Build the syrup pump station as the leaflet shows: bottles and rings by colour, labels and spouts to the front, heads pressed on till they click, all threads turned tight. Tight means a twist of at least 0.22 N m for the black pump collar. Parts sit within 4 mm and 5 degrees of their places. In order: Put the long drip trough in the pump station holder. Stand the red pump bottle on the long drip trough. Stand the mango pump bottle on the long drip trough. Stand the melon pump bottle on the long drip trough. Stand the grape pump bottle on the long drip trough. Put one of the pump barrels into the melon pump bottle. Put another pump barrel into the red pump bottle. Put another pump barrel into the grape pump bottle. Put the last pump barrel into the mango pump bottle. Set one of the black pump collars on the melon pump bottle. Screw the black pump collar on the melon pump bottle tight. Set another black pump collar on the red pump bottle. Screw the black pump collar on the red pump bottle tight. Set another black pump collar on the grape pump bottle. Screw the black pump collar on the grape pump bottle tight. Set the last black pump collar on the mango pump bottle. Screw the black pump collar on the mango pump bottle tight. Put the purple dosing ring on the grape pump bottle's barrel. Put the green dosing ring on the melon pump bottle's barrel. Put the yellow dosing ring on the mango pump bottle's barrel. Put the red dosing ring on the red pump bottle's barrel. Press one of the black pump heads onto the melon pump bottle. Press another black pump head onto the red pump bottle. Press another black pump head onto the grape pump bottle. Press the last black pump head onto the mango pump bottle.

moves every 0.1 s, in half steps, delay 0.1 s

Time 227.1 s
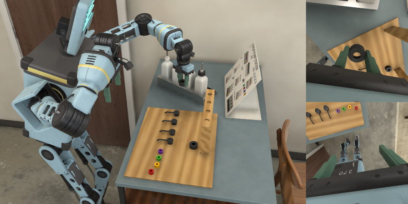C536 R451685520500600500478500402110e425667457 L528745623500600500566500425040e478683679

L494454574500464500500
L494454574500464500500
L494454574501464501500
L494454574501464501500
L494454574500464500500
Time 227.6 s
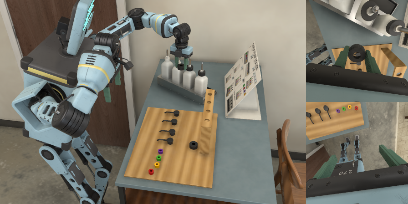C536 R451685520500600500478500402110e425667457 L527732644500600500588500452040e469680692

L494458574500464500500
L496464575500464500500e470490527
L494470577500464500500
L494476577500464500500
L494486574501466501500
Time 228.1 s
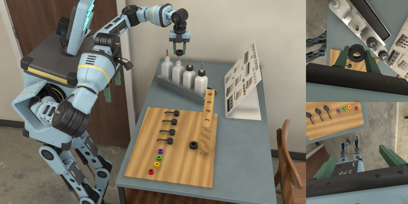C536 R451685520500600500478500402110e425667457 L526722665500600499599500485040e460679701

L498504552501476501500
L498516528500486500500
L499512513
L500504503500498500500
hold
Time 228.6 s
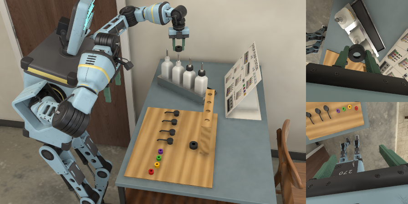C536 R451685520500600500478500402110e425667457 L526723675500600500600500502040e456681705

hold
L500510500
L501522501501500499500
L501534501501500496500
L501544499501500493500
L501554501504500484500
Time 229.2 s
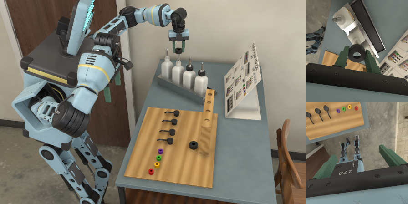C536 R451685520500600500478500402110e425667457 L526728675501600500600499502040e456683706

L501556501506500479500
L500544500506500481500
L500530500504500487500
L499518499
L494510497
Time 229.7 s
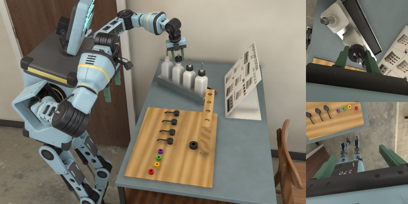C536 R451684520500600500478500402110e425667457 L526740675516599504599484502040e450689711

L496510499
L499514501
L506510503
L513504504500500503500
L510500501496500510500
